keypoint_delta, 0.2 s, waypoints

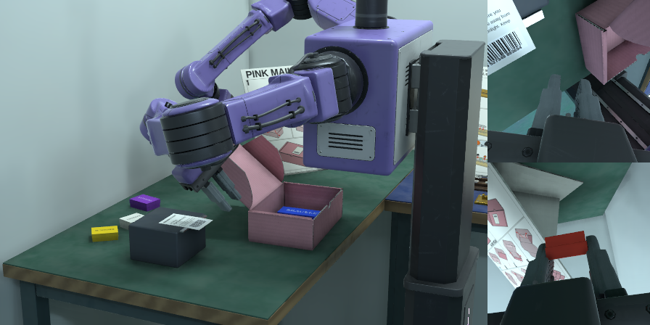R -53 468 2046, 31 60 74, -92 -2 40, 39. L -34 510 1507, 55 80 24, 62 -58 53, 20. Base. Camera 632, 0 28 96, 100 1 0

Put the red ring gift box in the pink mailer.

R557491457499501499508502497 L500500500500500500500500500 B500500500
